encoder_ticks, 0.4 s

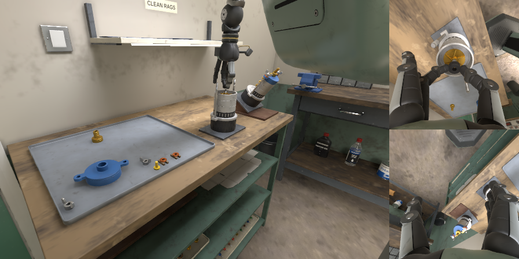R joints 141 36 -123 121 -69 34 79, 449 -184 362, 0 0 -100, 0 100 0, 126, tips 0 -75 145, 23 74 147, 0 74 147, -23 74 147. L joints 104 10 -115 71 -74 20 160, 619 80 204, -1 1 -100, -98 -18 1, 18, tips 0 20 145, 23 -83 144, 0 -16 146, -23 -78 145. Torso joints 831. Base. Camera -153 219 343, 92 -2 -40, -2 -100 2
3651,2457,647,3420,1258,2433,2946,126,0,-75,145,23,74,147,0,74,147,-23,74,147,3230,2166,742,2852,1207,2277,3874,18,0,20,145,23,-83,144,0,-16,146,-23,-78,145,831,0,0,2048

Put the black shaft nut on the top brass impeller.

3651,2456,646,3419,1258,2433,2946,126,0,-75,145,23,74,147,0,74,147,-23,74,147,3229,2165,742,2852,1209,2276,3873,4,0,12,142,23,-88,140,0,-5,142,-23,-78,145,831,0,0,2048
